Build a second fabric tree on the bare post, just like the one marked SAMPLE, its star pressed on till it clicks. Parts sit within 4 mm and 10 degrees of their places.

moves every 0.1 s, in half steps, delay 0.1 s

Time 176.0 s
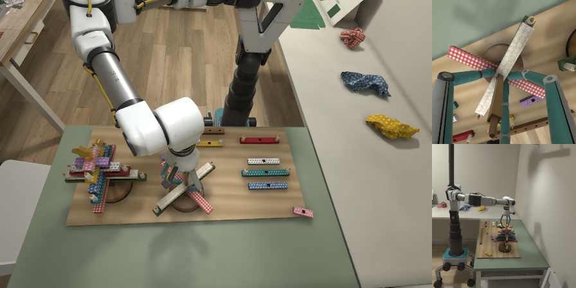C558 R492654311500600497434502575036t500469699i519511698m483512698e437570383

Rt500500501m494502501
Rt500503500
Rt500504500
Rt500504500
hold
R501490501
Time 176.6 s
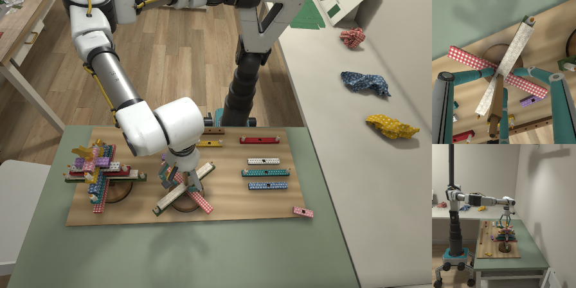C558 R492654311500600497434502575042t500472699i523514699m477514699e437570383

R501470501
R501440501
R503408503
R503382503
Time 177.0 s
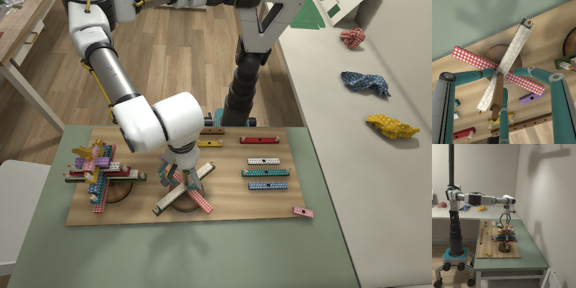C558 R491647311500600497434503575042t500472700i523514699m477514699e437568383

R503362503
R507364505500502500500
R521380508500504500500e513452499
R546412515500512500500
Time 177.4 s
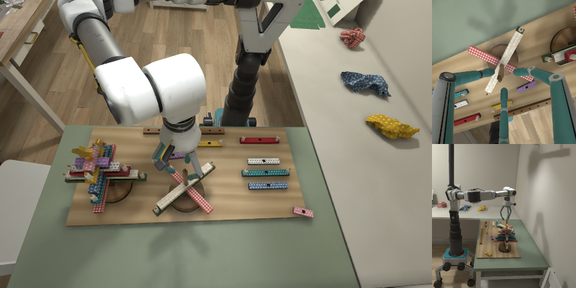C558 R492628311500600496435503576042t500472700i523514699m477514699e437562384

R578448523503520500500
R610486532503528500500
R634516540503534500500
R645542543503538500500
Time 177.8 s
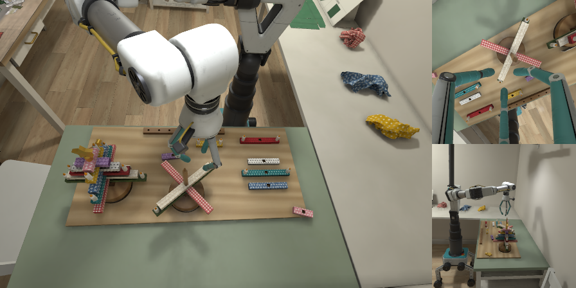C558 R507621315500600497446502584042t500472700i523514699m477514699e444556379

R647558545501538499500
R645570543501538499500e567510446
R641578542501536499500
R637584540501536499500
